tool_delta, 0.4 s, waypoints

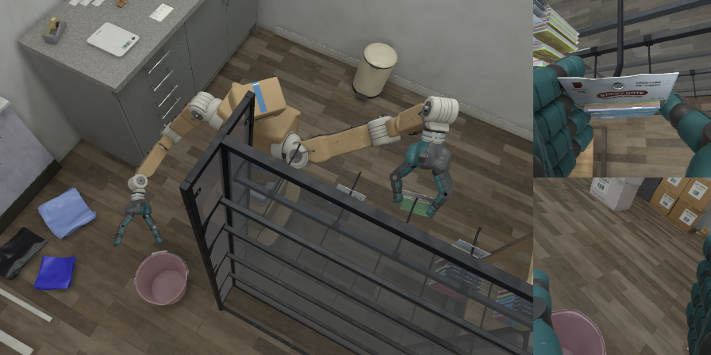R -481 1692 551, 11 23 -97, -91 -38 -19, 156, tips 0 -96 181, 43 93 184, 14 93 184, -14 93 184, -43 93 184. L 507 999 462, -8 70 -71, -83 34 44, 74, tips 0 52 180, 43 -48 183, 14 -48 183, -14 -48 183, -43 -48 183. Camera 2385, 5 88 46, 100 -6 0

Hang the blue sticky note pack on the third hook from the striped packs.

R500499500500500500500 L502498511500499501485t500489498i500505499m500505499r500506499l500505499
